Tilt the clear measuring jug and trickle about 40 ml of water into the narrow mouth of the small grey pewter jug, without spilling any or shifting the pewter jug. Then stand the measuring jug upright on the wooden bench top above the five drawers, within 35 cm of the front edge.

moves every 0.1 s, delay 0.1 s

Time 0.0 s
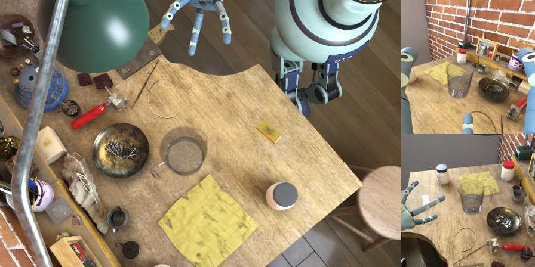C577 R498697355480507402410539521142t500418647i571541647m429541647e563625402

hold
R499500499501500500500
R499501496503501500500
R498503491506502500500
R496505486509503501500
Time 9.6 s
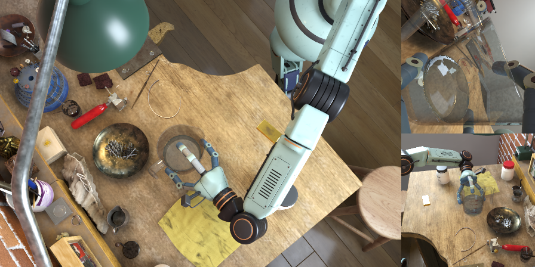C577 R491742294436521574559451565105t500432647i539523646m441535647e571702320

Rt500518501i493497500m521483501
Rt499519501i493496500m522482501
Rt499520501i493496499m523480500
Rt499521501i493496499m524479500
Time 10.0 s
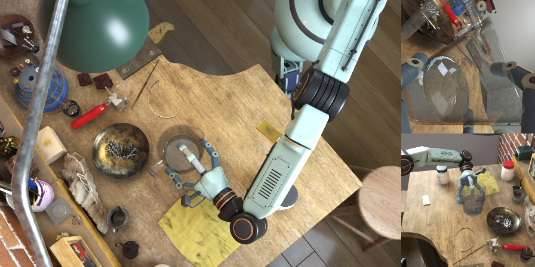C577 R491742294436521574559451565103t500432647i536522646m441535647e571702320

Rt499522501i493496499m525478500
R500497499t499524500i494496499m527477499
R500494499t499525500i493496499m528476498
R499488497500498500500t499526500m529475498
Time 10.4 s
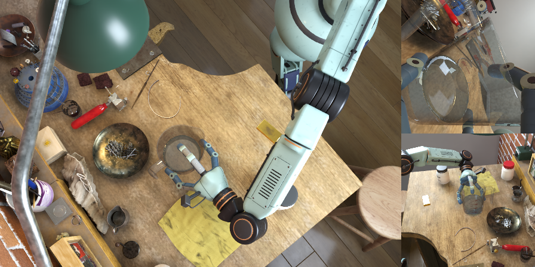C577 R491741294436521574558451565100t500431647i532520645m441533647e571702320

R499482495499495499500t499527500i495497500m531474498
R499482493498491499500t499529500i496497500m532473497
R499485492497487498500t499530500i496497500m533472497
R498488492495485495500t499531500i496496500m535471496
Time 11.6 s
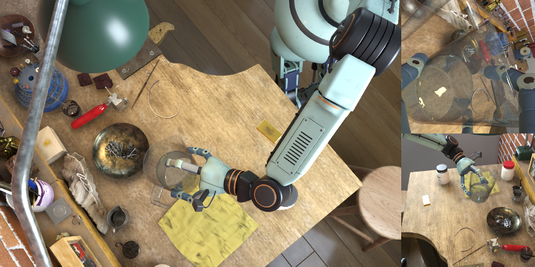C577 R487730281415548522501459591097t500432646i528517645m440533647e579657331

R496494490496484493500t498538497i495496499m543462490
R495495489496483493500t498538497m544462490
R495496489496483494500t498538497i496497499m542462490
R495496488496483494500t498538497i497498500
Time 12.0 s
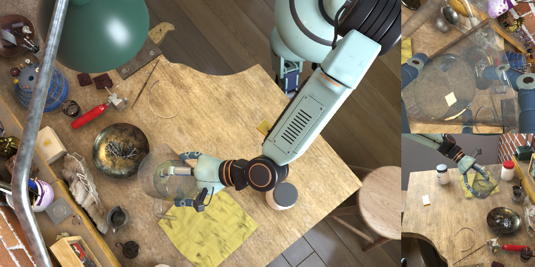C577 R485728275418557498474466590096t500432646i528516644m440533647e579648338

R495497487496482495500t498538497m541461490
R494497487496482496500t498538497i498499500
R493498487496482496500t498538497i498498500m541460490
R493499487495482497500t498538498m540461491
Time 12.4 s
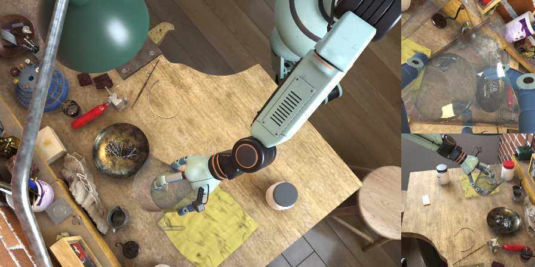C577 R482727269426562474448473581097t500432646i528517644m440532647e577644343

R493499487495483498500t498538498
R493500487494483498500t498538498
R493501487493482498500t498538498
R493502489493483498500t498538497
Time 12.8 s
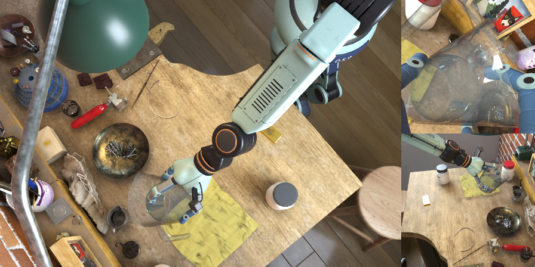C577 R479728262438561451428481567097t500432646i528517645m440532647e572644346

R492503489492484498500t498538498
R492503490490484498500t498538498
R493504491489484498500t498538498
R493503492489485498500t498538498
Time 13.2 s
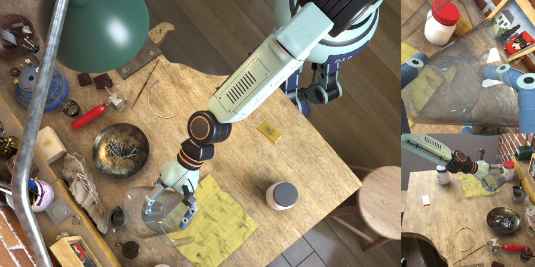C577 R477729256455555430413490548097t500432646i528517645m440532647e564649348

R493504493489486498500t498538498i498498501
R494505494488486497500t498538498
R494506496487487496500t498538497m539462491
R494506497486487496500t498538497i496496499
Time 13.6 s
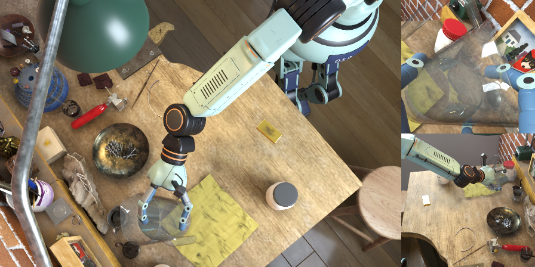C577 R474731253474543413404500529098t500432646i530518646m440532647e554657349

R494505497486488495500t498538498
R495505498487489495500t498538497
R496505499488490495500t498538498i497497500
R497503500491492496500t498538497
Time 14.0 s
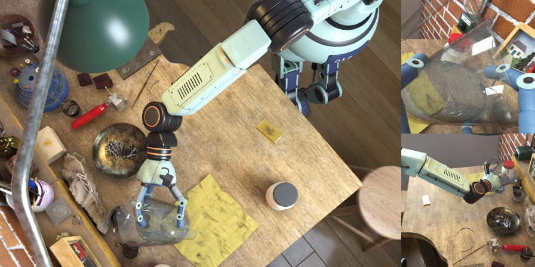C577 R473734251492526404401511511097t500432646i529517645m440532647e543672350

R498502501493494497500t498538497
R499501501494496498500t498538498
R500501501496497498500t498538498
Rt498538498
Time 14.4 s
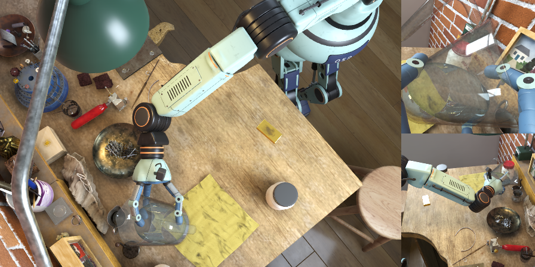C577 R472735251502517401401516501098t500432646i529517645m440532647e538682351

R500499500499500499500t498538498
Rt498538498
Rt498538498
Rt498538498
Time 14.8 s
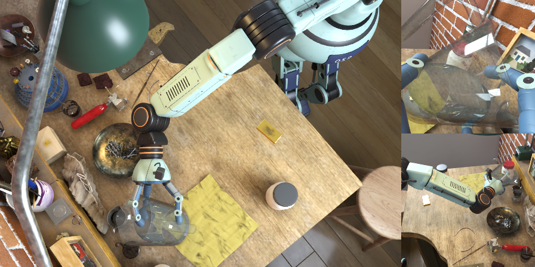C577 R472735251503516401401516500098t500432646i529517645m440532647e537684352

Rt498538498
R500499500499500499500t498538498
R499500500499499498500t498538498
R498500501500499497500t498538498
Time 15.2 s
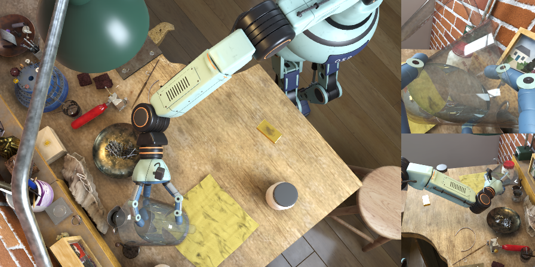C577 R472735251503515401401517500098t500432646i529517645m440532647e537685352

R497500501500500496500t498538498
R497501500499500495500t498538498
R497503500499499494500t498538498i497498500
R497503500499499494500t498538498
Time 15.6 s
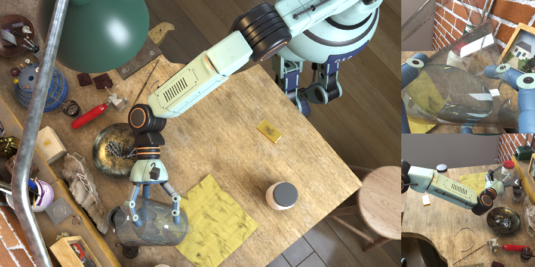C577 R471736251505515401403523499098t500432646i529517645m439532647e536688352

R496503500499499494500t498538498
R497502500499500494500t498538498i497497500
R497502501499500494500t498538498
R498500500499500494500t498538498
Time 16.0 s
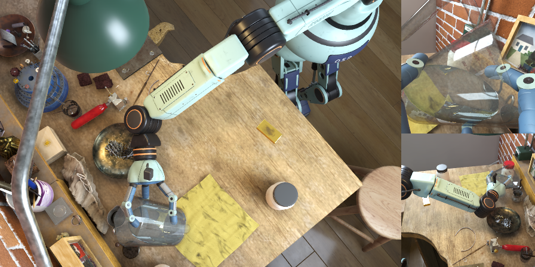C577 R469738251507513401405532498098t500432646i529518646m439532647e535694353

R499501500500500495500t498538497
R499500501500500496500t498538497
R499500501499500497500t498538497
R499500501499500497500t498538498
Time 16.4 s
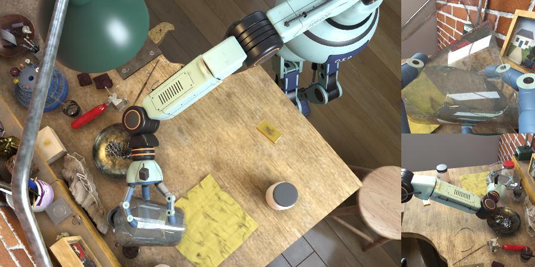C577 R469738251508513401407538497098t500432646i529518646m439532647e534697353

R500500500499500497500t498538498
R500499500499500497500t498538498
Rt498538498
R500499501500500498500t498538498
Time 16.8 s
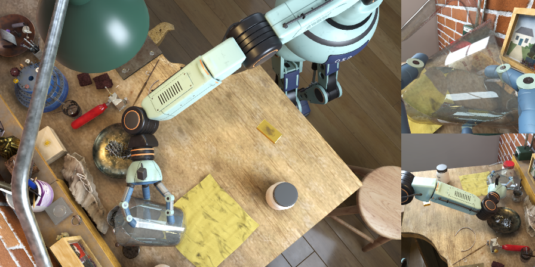C577 R469739251509512401409541497098t500432646i529518646m439533647e534699353

Rt498538498
Rt498538498
Rt498538498
Rt498538498
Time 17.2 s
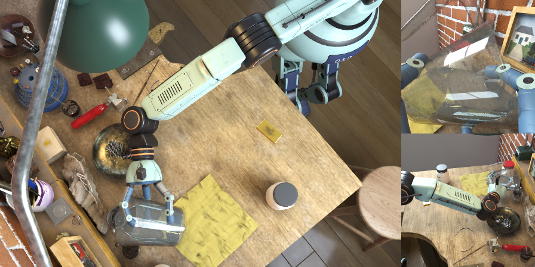C577 R469739251509512401409542497098t500432646i529518646m439533647e533700353

Rt498538498
Rt498538498
Rt498538498
Rt498538498
